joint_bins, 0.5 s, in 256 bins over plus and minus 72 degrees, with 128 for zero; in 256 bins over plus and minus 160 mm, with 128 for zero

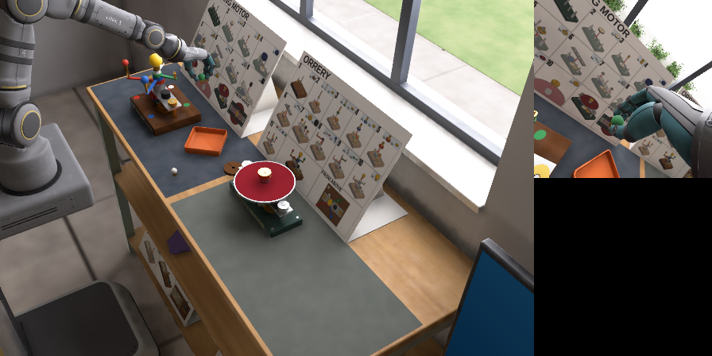R joints -41 21 -33 110 1 7 21, 567 94 169, 17 6 -98, 98 -10 16, 15, tips 12 23 104, 20 50 106, 6 51 106. Torso joints 524. Base. Camera 2 -1208 1043, 38 64 -66, 86 -51 0

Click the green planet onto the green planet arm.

87 134 102 129 125 134 149 2 128 128 128 128 128 128 128 128 128 128 128 128 128
